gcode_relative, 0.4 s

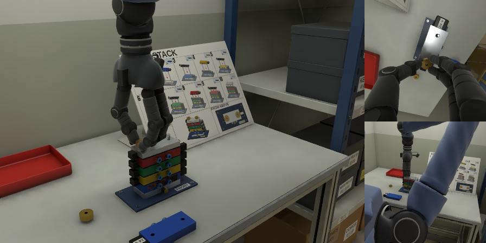R 645 -108 140, 0 0 -100, -99 -13 0, 15, tips 0 -19 176, 15 19 178, -15 18 177. Base. Camera 152 331 427, 61 -71 -36, -76 -65 0

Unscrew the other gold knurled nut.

G91 G1 X-1.5 Y2.3 Z0.9 A0.3 B-0.2 C43.3 S0.1
